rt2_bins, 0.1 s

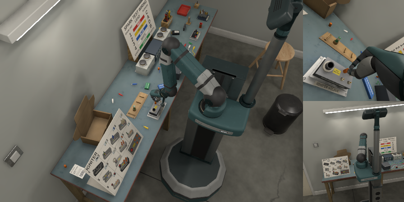R -57 -379 86, -10 -1 -99, -19 -98 3, 0, tips 15 38 124, 17 53 125, 6 44 74. Base. Camera 932 32 1614, -52 -23 -82, -40 92 0

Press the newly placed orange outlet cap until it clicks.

0 128 128 126 128 128 128 255 128 128 128 128 128 128 128 128 128 128 128 128
